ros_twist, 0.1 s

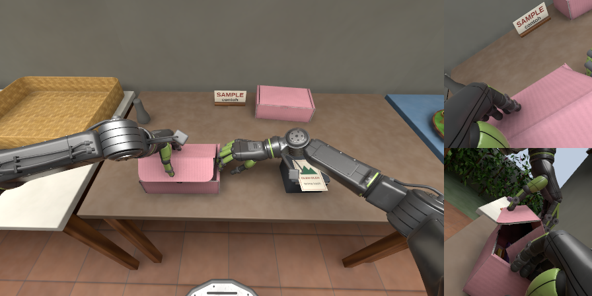R 461 -18 77, -1 55 -84, -1 84 55, 31, tips 15 24 125, 21 69 125, 4 71 125, -12 70 122, -27 72 109. L 453 140 139, 0 -14 -99, -100 2 -1, 79, tips 15 -1 125, 21 -93 128, 4 -97 125, -13 -95 122, -28 -96 106. Base. Head 0 49. Camera 98 0 592, 66 0 -75, 0 -100 0

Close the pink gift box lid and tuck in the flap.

right_twist: {linear: {x: 0.000, y: 0.000, z: 0.000}, angular: {x: 0.00, y: 0.00, z: 0.00}}
right_gripper: {position: 0.029}
right_thumb: {thumb_x: 0.000, thumb_y: 0.000, thumb_z: 0.000}
right_index: {index_x: 0.000, index_y: 0.000, index_z: 0.000}
right_middle: {middle_x: 0.000, middle_y: 0.000, middle_z: 0.000}
right_ring: {ring_x: 0.000, ring_y: 0.000, ring_z: 0.000}
right_little: {little_x: 0.000, little_y: 0.000, little_z: 0.000}
left_twist: {linear: {x: 0.063, y: -0.001, z: -0.043}, angular: {x: 0.00, y: -0.09, z: 0.01}}
left_gripper: {position: 0.065}
left_thumb: {thumb_x: 0.000, thumb_y: 0.000, thumb_z: 0.000}
left_index: {index_x: 0.000, index_y: 0.000, index_z: 0.000}
left_middle: {middle_x: 0.000, middle_y: 0.000, middle_z: 0.000}
left_ring: {ring_x: 0.000, ring_y: 0.010, ring_z: 0.000}
left_little: {little_x: 0.000, little_y: 0.000, little_z: 0.000}
cmd_vel: {linear: {x: 0.000, y: 0.000}, angular: {z: 0.00}}
head: {pan: 0.00, tilt: 0.00}
